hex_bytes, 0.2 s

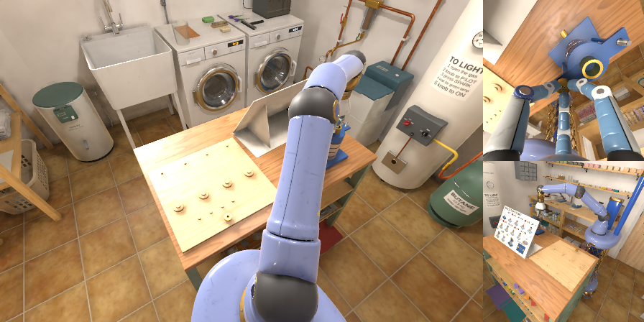R 316 574 657, 0 100 1, 78 0 -62, 13, tips 0 -15 146, 14 8 147, -10 7 144. Base. Head -29 49. Camera 755, 0 75 66, 100 0 0

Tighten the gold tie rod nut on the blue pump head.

8008008008027FCD43D028008008008008008007F480280D800800800800800
